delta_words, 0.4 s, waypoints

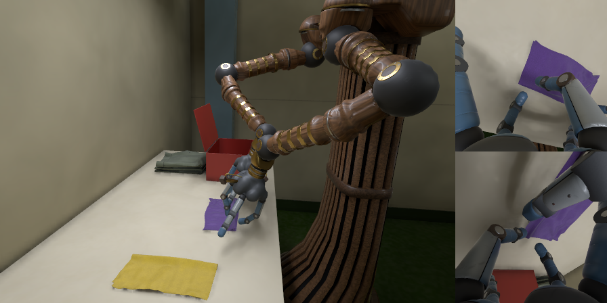R 54 486 1098, -35 93 13, -87 -37 32, 30, tips 0 -25 179, 146 0 158, 0 25 179, -144 0 160. L 36 486 893, -35 93 14, -87 -37 33, 31, tips 0 25 179, 146 0 157, 0 -25 179, -146 0 158. Base. Camera 534, 0 27 96, 100 -2 0

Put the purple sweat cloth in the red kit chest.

R right 4 up 50 away 2 tipnear 1 tipright 1 close 1t500500500i499500501m500501500r497500497 L right 3 up 49 near 20 tipnear 1 tipright 1 close 1t500500500i500500500m500500500r501500500
